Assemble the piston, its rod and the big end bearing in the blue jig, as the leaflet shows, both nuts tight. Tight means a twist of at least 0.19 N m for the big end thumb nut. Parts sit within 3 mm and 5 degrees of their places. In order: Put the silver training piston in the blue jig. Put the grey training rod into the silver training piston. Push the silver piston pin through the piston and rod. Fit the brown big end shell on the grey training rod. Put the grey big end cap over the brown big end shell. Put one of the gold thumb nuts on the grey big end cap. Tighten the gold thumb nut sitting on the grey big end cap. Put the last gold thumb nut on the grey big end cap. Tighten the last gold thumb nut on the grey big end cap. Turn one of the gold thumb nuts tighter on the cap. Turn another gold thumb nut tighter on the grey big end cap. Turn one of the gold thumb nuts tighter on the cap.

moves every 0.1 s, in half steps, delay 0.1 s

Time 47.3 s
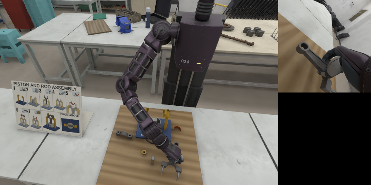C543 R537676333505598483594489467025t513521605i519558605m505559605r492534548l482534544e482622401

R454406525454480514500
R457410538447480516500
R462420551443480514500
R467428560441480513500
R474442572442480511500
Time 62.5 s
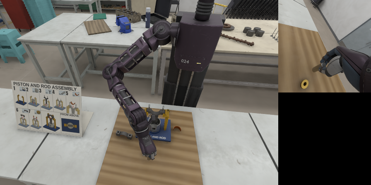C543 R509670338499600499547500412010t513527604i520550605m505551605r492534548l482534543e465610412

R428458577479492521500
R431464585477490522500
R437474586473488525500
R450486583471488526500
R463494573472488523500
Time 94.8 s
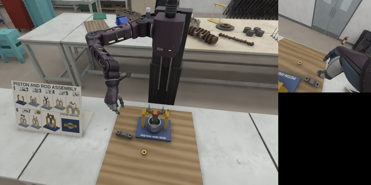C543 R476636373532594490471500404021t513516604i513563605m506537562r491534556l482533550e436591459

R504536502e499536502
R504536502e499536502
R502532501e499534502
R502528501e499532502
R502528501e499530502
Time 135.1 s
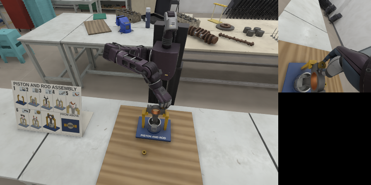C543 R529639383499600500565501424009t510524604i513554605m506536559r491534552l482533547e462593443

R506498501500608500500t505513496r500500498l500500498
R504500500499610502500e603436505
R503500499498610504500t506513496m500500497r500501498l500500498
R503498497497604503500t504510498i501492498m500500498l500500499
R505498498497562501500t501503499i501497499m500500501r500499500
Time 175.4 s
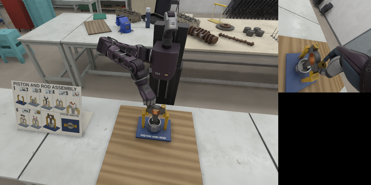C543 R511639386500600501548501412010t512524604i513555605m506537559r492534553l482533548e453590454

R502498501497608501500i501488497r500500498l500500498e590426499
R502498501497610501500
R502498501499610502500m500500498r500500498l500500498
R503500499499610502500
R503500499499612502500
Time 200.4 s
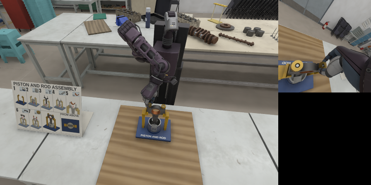C543 R511640386500600501430501429009t511524604i513556606m506536554r492534550l482534545e484572450

Rt500497500
hold
Rt501499500m500500503r500500502l500500501
Rt501499500m500500505r500500503l501499502
R502498501t501499500m500500505l501499502
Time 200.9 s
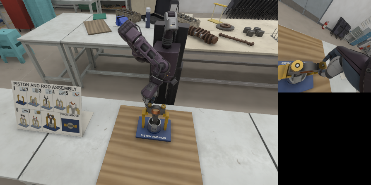C543 R511640386500600500431500428015t511520604i513559606m506536555r492534551l482534546e484572450

R502498501500470500500m500500504r500500503l501499502
R500498500501430498500
R497498501501406498500t501500500m500500502l500500502e407524526
R497500501501400498500
R502500501498400499500
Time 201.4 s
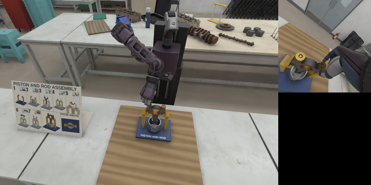C543 R511639386500600501467501406015t512520604i513559606m506536561r492533555l482532549e472574453

R502500501498400499500e417562509
R502500501500400500500
R503500499500400500500t500502500i500497500
R501500498500398500500t500505500i500494500
R500500500500400500500i500494500
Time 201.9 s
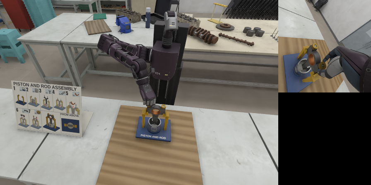C543 R511639386500600501555501417015t513520604i513559606m506536562r492533555l482533550e452592453

R502500501498430499500t500505500i500494500
R504500502498474499500t500502499i501495498
R504500502500526500500t499507498i501491497m500501499r500501499l500500499e500476515
R504500502501570503500t500512496i502487495m500500497r500500497l501500498
R503498503499594502500i502488496
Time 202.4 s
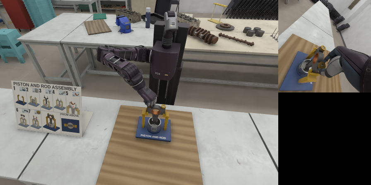C543 R511640385501600501584500445010t513522605i513554605m506536562r492534555l482533550e450601449

R503498503500598500500t502512497m500500497r500500498l501500498
R504498502500598500500m500500497r500500498l500500498e556412521
R504498502500600500500r500500498l500500498
R504498502499600502500t504511497m500500497r500500498l500500498
R504498502499598502500e595446488
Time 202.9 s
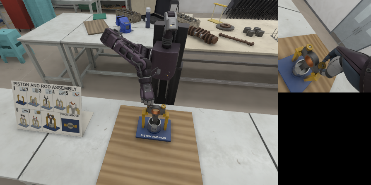C543 R511640386501600501510501400009t511524604i513554605m506536557r492534551l482533546e461580455

R504498502499600502500m500500497r500500498l500501498
R504498500499600502500t503510497i501489497l500500499
R504498500501568503500t501505499i500495499m500500499
Rt499500500i500501500m500500502r500500501l500500501
R502500501500474500500t500497500i500502500m500500502l500500501
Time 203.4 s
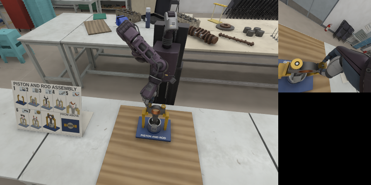C543 R511640386501600500433501425010t511523604i513555605m506536554r492533549l482533544e483572451

R502500501500430500500t501497500i501503500
R501500503500406500500
R501500503500402500500
R502498501500400500500i500501500m500500503r500500502l500500501e412550515
R503498499498402499500t501500500i499501500m500500505
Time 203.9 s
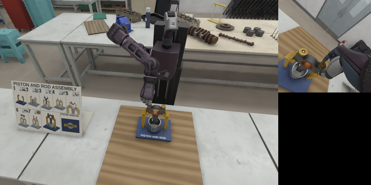C543 R511640386500600501487501401015t511520604i514558605m506536556r492533550l482533545e466578454

R503500499498402499500m500500505l500500501
R502500501500400500500t501502500i499498500m499500504r500500504l501500504
R502500501500400500500t501504500i500495500
R503500499500402500500i500495500l500500503
R503500499498432499500t500501501i500494500l500500501e500546471
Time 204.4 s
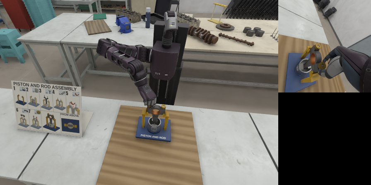C543 R511639386500600501576500435012t513522604i513556606m505536562r492533555l482533549e450601449

Rt500501500i500497499
R503500503499526502500t500507498i501494498m500500499r500501499l500500499
R503500503501570503500t500512497i502490497m500500497r500500497l500500498
R503498503500594500500t501513497i502489497l501500498e518422539
R504500502500598500500t502512497i501488497m500500497l501500498
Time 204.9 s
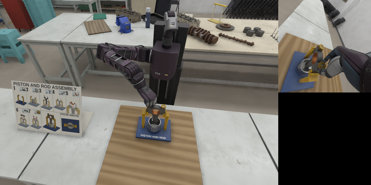C543 R511640386500600501574501433010t512523604i513554605m505536561r492534554l482533549e450598450

R504500502500600500500m500500497r500500498l501500498
R504498502499600502500r500500498l500500498e573418509
R504498502499600502500t504511497i502488496m500500497r500500498l500500498
R504500500499600502500e593444487
R503500499499600502500m500500497r500500498l500500498
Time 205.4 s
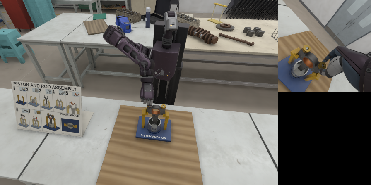C543 R511640386501600501483501401009t511524604i513554605m505536556r492533551l482533546e471575454

R504498500499598502500t504510497i502490497
R504498502501568503500t502505499i501496499m500500499l500500499
R504498502501526503500t500499500i500501500m500500502r500500501l500500501
R504498502500474500500t500497500i499502500m500500502
R502500501500430500500t500497500i499503500
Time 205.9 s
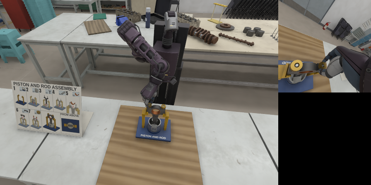C543 R511640386500600500432500427011t511523604i513555605m505536554r492533549l482533544e483572450

R500500500500406500500i500502500
R500500500500402500500
R502500501500400500500t501499500i500501500m500500502r500500502l500500501e414550516
R502500501500402500500m500500505l500500503
R502498501498402499500t502500501m500500505
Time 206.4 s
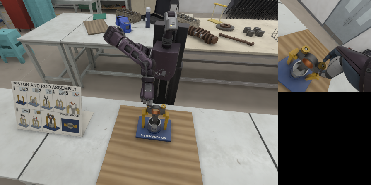C543 R511640386500600501505501400015t511520604i513559606m505536556r492533551l482533545e462580454

R502500501498402499500t502502501i500497500m500500505r499501504l500500504
R503500499500400500500t501505500i500494500
R503500499500400500500t500506500
R502500501498430499500t500503500i500494500r500500501e500546471
R502500501498474499500t500503499i500496499
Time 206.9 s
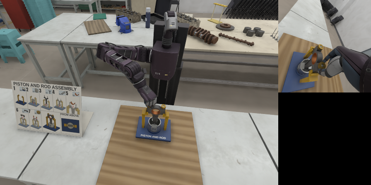C543 R511640385501600501585500448011t513522605i513555606m505536563r491534555l482533550e450603448

R504500502499526502500t499507498i501492498m500501499r500500499l500500499
R504500502501570503500t500512496i502488496m500500497r500500497l501500498
R503500503502592501500t500514496i502488496e516422538
R504498502500598500500t502513496m500500497r500500498l501500498
R504498502500600500500m500500497r500500498l501500498
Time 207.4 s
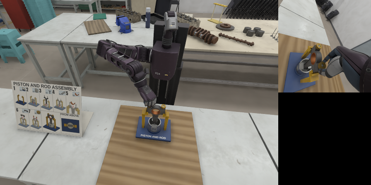C543 R511640386500600501561501421009t511523604i513554605m505536560r491534553l482533549e452594452

R504498502500600500500t505512497r500500498
R502498501500600500500t507512497m500500497r500500498l500500498e584432498
R504498502500600500500
R505498502499602502500t510512497m500500497r500500498l500500498
R506498501501600503500t510511498i501490497
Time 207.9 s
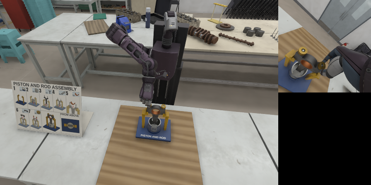C543 R511640386501600501475501403009t507524604i513553605m505537556r492534551l482533546e470575454

R508498501499570502500t504505499i501496499m500500499
R509498500500528500500t499500500i500501500m500500502r500500501l500500501
Rt501497500i500503500m500500502
Rt502496500i500503500
hold
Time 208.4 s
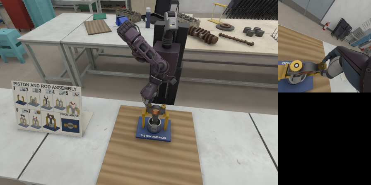C543 R511640386501600500432500426011t505522604i513555605m505536556r492533550l482533546e483572450

Rt501499500i500502500
R502500501500498500500t503499501i500502500m500500503r500500502l500500501
R501498503500468500500t504499501i499502500m500500504r500501503l500500503
R501496503500424500500m500500505
R500496504500398500500t502500500r500500503
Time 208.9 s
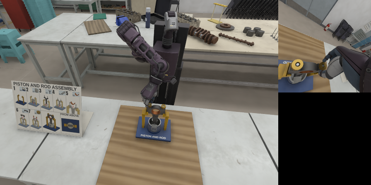C543 R511640385500600500439500420016t509519604i513559605m505536559r492534552l482533547e481572451

R498500504500390500500t502500500r500500502l501500501e400546523
R502500501500392500500
R503500499500394500500r500500501l500500501
R501498498498422499500l500500501
R501498498498464499500
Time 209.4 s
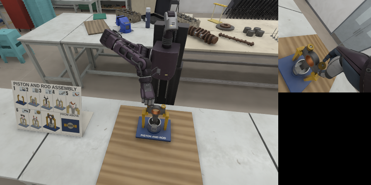C543 R511639386499600501531501405016t512519604i513559605m505536562r492534555l482533549e456586455

R504500502500490500500
hold
Rm500500501
hold
R504498502t500501500i500499500
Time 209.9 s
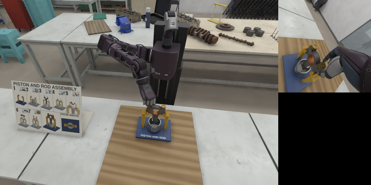C543 R511639386500600500547500412016t512519604i513559605m505536562r492534556l482533550e453590454

R505498502t500505500i500495500
hold
Rt500505500i500495500
R502500501t500502500i500499500
Rt501513496i502485495m500500499r500500499l500500499
Rt503526489i505473488m500500497r500500497l500500498
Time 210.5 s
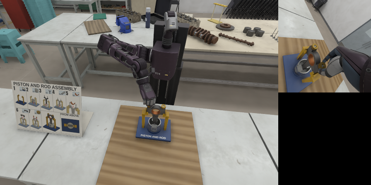C543 R511639386500600500546500411009t513524604i513555605m505536562r492534555l482533550e453590454

Rt504534483i507466481l501500498
Ri507467482m500500497l501500498
R502498501500506500500i507467482m500500497r500500498l501500498
R502498501500514500500r500500498
R502498501500518500500m500500497r500500498l500500498
R502498501500518500500e513480506
R500500500500520500500m500500497r500500498l500500498
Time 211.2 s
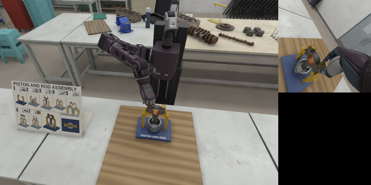C543 R511639386500600500539500408008t512525604i513554605m506536557r492534551l483533546e454588454

R500500500500520500500
R500498500500520500500
R498498499500520500500t508533483m500501499r500501498l500501499
R498500499499520502500
R499500502499520502500
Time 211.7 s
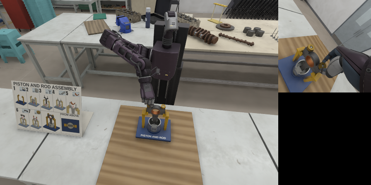C543 R511639386501600500522500402007t509525604i514554605m506537554r492534549l482533544e458584455

R499498502500516500500
Rt512533483m500501499r499501499l500501499
hold
hold
R500498500501488503500
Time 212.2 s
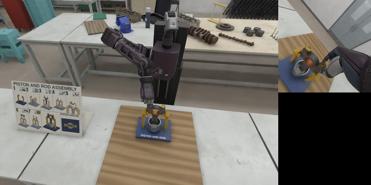C543 R511639386501600500512500401008t508525604i514554605m506538553r492535547l482535543e460582455

R502498501501474503500t510526490i504474489r500501500
R502498501500476500500t503509498i501491498
R502500501500484500500t499499500i501501500r500499500
R502500501500490500500t498497500i501503500r500499500
Rt498496499i500505499
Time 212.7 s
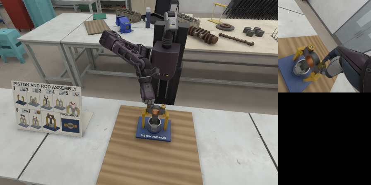C543 R511639386500600500527500404010t509524604i514555606m506538553r491536547l482535543e457585455

Rt501493500i499506500m500499504r500500503l500499503
Rt503495500m500500505r500499503
Rt504498500i499501500m500500505r500499506l500499505
Rt503500500m500500505l500500503
R504498500l500500502
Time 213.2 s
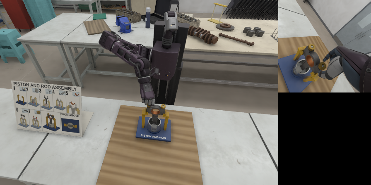C543 R511639386500600500529500404020t511517604i513562605m506538557r492534551l482534546e456585455

R506498501m500499504r500500502l500500501e505492502
Rr500500502
R504500502l501500501
hold
hold
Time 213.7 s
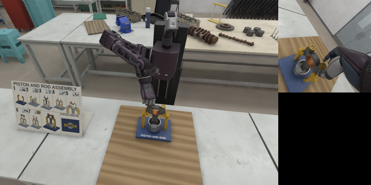C543 R512639386500600500529500404019t512518604i513561605m506537562r492534555l482534549e457584455

R513480499500494500500t501499500i500501500l500499501
R525466498500488500500
R546474494500474500500
R566490490500464500500
R568498489500462500500
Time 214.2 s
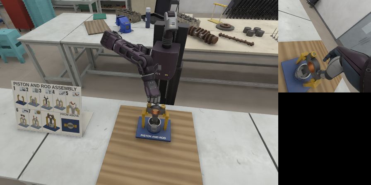C543 R519634385500600500542500409020t513517604i513562605m506537562r492534555l482533550e459585453

R554502491498470499500
R535508496498480499500
R520514500500488500500e509506489
R511520500
R504520500
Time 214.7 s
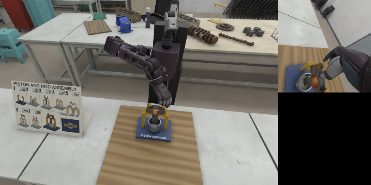C543 R529637383500600500560500420020t513517604i513562605m506537562r492534555l482533550e463589445

R502512501
hold
hold
R501500503
Rt500504500i500496500
hold
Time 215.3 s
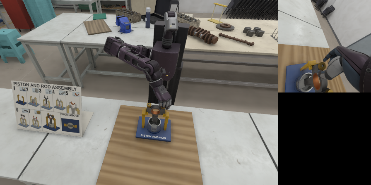C543 R529639384500600500560500420020t513517604i513562605m506537562r492534555l482533550e463589445

R502500501t500504500i500496500
Rt500503500i500496500
Rt500503500i500496500
Ri500496500
Rt500503500i500501500
Rt500503500
Rt500505499i501493498
Rt501518494i503479493m500500498r500500498l500500498
Rt503530487i505468486m500500497l501500498
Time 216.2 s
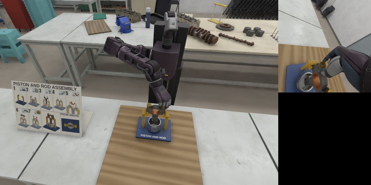C543 R529639383500600500560500420008t513525604i513554605m506537561r492534554l482533548e463589445

Rt504532484i506467483r500500497
R502498501499502502500t504533484i506467483m500500497l501501498
R502498501499508502500r500500498
R502498501500516500500m500500497r500500498l500500498
R500500500500520500500t505533483r500500498l500500498
R499500502500520500500
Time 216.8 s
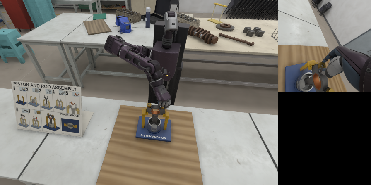C543 R529639383500600500553500415008t511525604i513554605m506537557r492534551l482533546e464588445

R499498502500520500500m500500498r500500498l500500498
R500498500500520500500
R498500499499520502500
R497500501499520502500t509533483m500500498r500501498l500501499
R497498501500520500500
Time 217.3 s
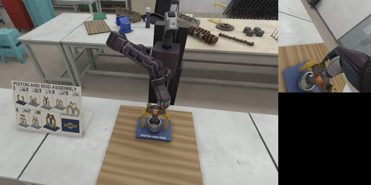C543 R529639384500600500537500407007t509526604i514554605m506537555r492533549l482533544e468583447

R496498500500520500500e517480506
hold
Rt511533483m500501499r500501499l500501500
R496500500
Rt513532483
R496500500500504500500
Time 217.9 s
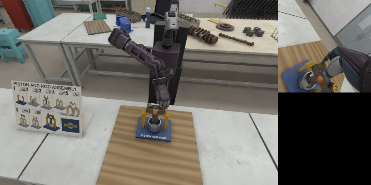C543 R529639384500600500528500404008t508526604i514554605m506538553r492535547l482535543e470580448

R496500500500510500500
R496498500499514502500
R494498499499512502500
hold
hold
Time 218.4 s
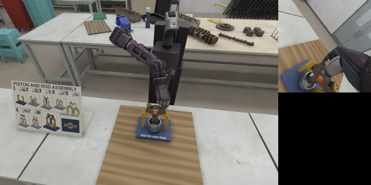C543 R529639383500600499521499402008t515526604i514554605m506538552r492535547l482535543e472579448

R496500500502498501500
R497500501502494501500t504525490i503475489r500501500
R497500501500494500500t501509497i500491497
R499500502500496500500t500499500i500501500r500499500
Rt500497500i501503500r500499500
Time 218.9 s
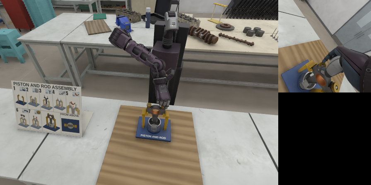C543 R529639383500600500524500403008t515525604i514554605m506538552r492536547l482535543e471580448

Rt500495500i501504500
Rt499493500i500505500m500499504r500500503l500499503
Rt498495501i498506500m500498506r500499503
Ri498501500m500499506r500499506
R502496501500498500500i499500500m499500505l501498503
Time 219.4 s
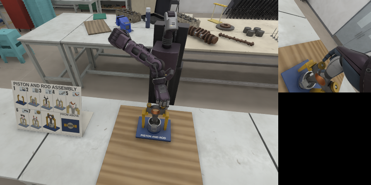C543 R528639384500600500525500403018t514518604i514561605m506537556r492535549l482534545e471580448

R492480503500490500500t499499500m499500504r500500502
R479468504500480500500m500500503r500500502l500499503
R457476507500464500500
R441490509500448500500l500500501
R439500508500448500500r499500501l500500501
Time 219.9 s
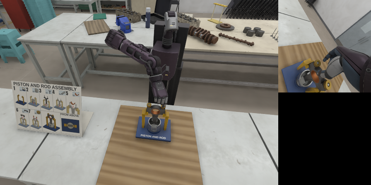C543 R522634385500600500544500410020t513517605i513561605m505536562r492534554l482533549e459587451

R447502507499454502500e449548510
R466506507499466502500r500500501
R482512505500480500500
R493520501500490500500
R499522502
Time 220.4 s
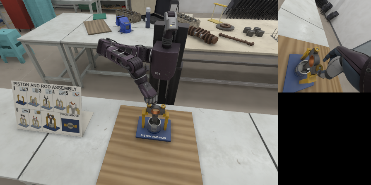C543 R511636386500600500569499428020t513517605i513561605m506536562r492534555l482533550e451595452

R504514502
hold
hold
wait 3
R500498500
hold
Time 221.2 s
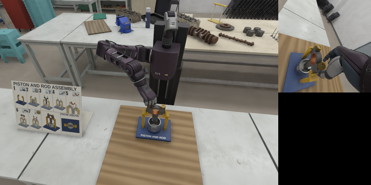C543 R511639386500600500570499429020t513517605i513561605m506536562r492534556l482533550e450597452

hold
hold
R504500502501500503500
Rt500505500i500495500
R502500501
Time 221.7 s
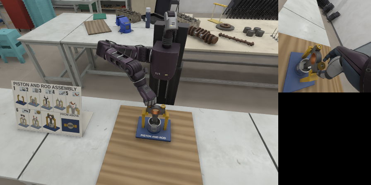C543 R511639386499600500570501429018t513517605i513560605m506536562r492534556l482533550e450597451

Rt500505500i500495500
Rt500505500i500495500
Rt500504500i500497500
Rt499500500i500498500
Rt501513496i502486495m500500499r500500499l501500499
Rt503526489i504473488m500500497r500500497l501500498
Rt504534483i506466481
R501498503500508500500m500500497l501500498
